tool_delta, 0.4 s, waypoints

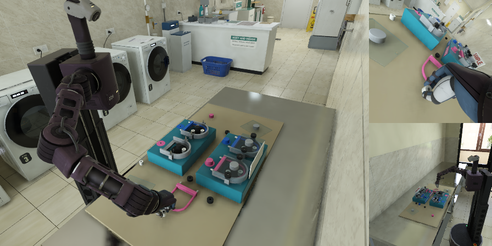R -101 649 454, 0 100 0, 55 0 84, 10, tips 13 26 104, 20 47 106, 5 50 105, -8 35 48, -18 35 43. Base. Camera 691, -2 55 84, 100 5 0

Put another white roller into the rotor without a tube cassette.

R541581440500500448490t501512497i498493497m501495498r500501499l501499501 B500500500
